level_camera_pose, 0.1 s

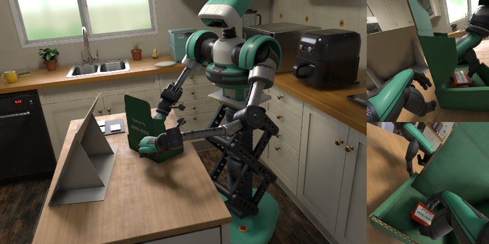R -165 627 1251, 0 100 -2, -73 -2 -68, 45, tips 15 17 125, 24 77 125, 6 77 125, -10 42 56, -22 42 51. L -178 606 1120, -13 88 46, 88 31 -36, 34, tips 15 -22 124, 23 -71 125, 7 -71 125, -10 -40 66, -21 -39 60. Base. Camera 1516, -3 39 92, 100 8 0
R459657563500600498427498432045t500500500i500500500m500500500r500500500l500500500 L456651530487588546588531464034t500500500i500500500m500500500r500500500l500500500 B500500500

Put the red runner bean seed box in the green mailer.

R459657563500600498426498432044t500499500i500501500m500501500r499500501
